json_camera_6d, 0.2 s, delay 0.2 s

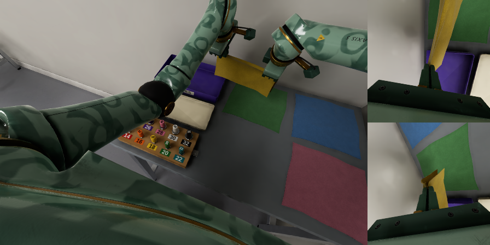R 316 -176 549, 32 8 94, -50 86 10, 3. L 161 -273 612, 31 9 95, -50 86 8, 2. Base. Camera 578, 0 -52 -86
{"right": {"position": [0.316, -0.176, 0.549], "rotation": [0.805, 0.502, -0.317, -0.499, 0.861, 0.097], "gripper": 0.003}, "left": {"position": [0.161, -0.273, 0.612], "rotation": [0.805, 0.503, -0.313, -0.504, 0.859, 0.085], "gripper": 0.002}, "base": [0.000, 0.000, 0.000]}

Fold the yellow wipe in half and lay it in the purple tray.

{"right": {"position": [0.317, -0.185, 0.555], "rotation": [0.799, 0.511, -0.318, -0.500, 0.857, 0.123], "gripper": 0.000}, "left": {"position": [0.162, -0.284, 0.618], "rotation": [0.801, 0.512, -0.309, -0.505, 0.856, 0.110], "gripper": 0.000}, "base": [0.000, 0.000, 0.000]}
